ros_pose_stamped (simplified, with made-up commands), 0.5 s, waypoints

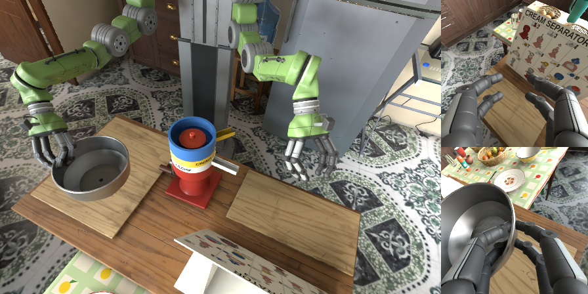R 736 -202 181, 56 43 -71, 41 -89 -22, 0, tips 18 -6 146, 18 6 145, -18 4 146, -18 -9 145. L 647 496 300, 62 33 -71, 47 -88 0, 40, tips 18 28 147, 18 -28 147, -18 -28 147, -18 28 147. Base. Camera 1056 337 807, -64 -12 -76, -25 97 5
right_pose: {position: {x: 0.7364, y: -0.2022, z: 0.1807}, orientation: {x: -0.910, y: -0.158, z: -0.339, w: 0.177}}
right_gripper: {position: 0.0000}
right_thumb: {thumb_x: 0.0184, thumb_y: -0.0056, thumb_z: 0.1462}
right_index: {index_x: 0.0184, index_y: 0.0060, index_z: 0.1453}
right_middle: {middle_x: -0.0184, middle_y: 0.0040, middle_z: 0.1458}
right_ring: {ring_x: -0.0184, ring_y: -0.0092, ring_z: 0.1454}
left_pose: {position: {x: 0.6471, y: 0.4956, z: 0.2999}, orientation: {x: -0.897, y: -0.226, z: -0.369, w: 0.092}}
left_gripper: {position: 0.0402}
left_thumb: {thumb_x: 0.0183, thumb_y: 0.0283, thumb_z: 0.1467}
left_index: {index_x: 0.0184, index_y: -0.0280, index_z: 0.1469}
left_middle: {middle_x: -0.0184, middle_y: -0.0280, middle_z: 0.1465}
left_ring: {ring_x: -0.0184, ring_y: 0.0279, ring_z: 0.1466}
base: {forward: 0.0000, left: 0.0000, turn_left: 0.000}

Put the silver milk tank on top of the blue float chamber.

right_pose: {position: {x: 0.6833, y: -0.1241, z: 0.3495}, orientation: {x: -0.893, y: -0.235, z: -0.316, w: 0.220}}
right_thumb: {thumb_x: 0.0185, thumb_y: 0.0189, thumb_z: 0.1314}
right_index: {index_x: 0.0184, index_y: -0.0237, index_z: 0.1254}
right_middle: {middle_x: -0.0184, middle_y: -0.0284, middle_z: 0.1240}
right_ring: {ring_x: -0.0184, ring_y: 0.0214, ring_z: 0.1263}
left_pose: {position: {x: 0.6469, y: 0.4956, z: 0.3001}, orientation: {x: -0.897, y: -0.226, z: -0.369, w: 0.092}}
left_gripper: {position: 0.0400}
left_thumb: {thumb_x: 0.0183, thumb_y: 0.0282, thumb_z: 0.1467}
left_index: {index_x: 0.0184, index_y: -0.0278, index_z: 0.1469}
left_middle: {middle_x: -0.0184, middle_y: -0.0281, middle_z: 0.1465}
left_ring: {ring_x: -0.0184, ring_y: 0.0281, ring_z: 0.1473}
base: {forward: 0.0000, left: -0.0001, turn_left: 0.000}
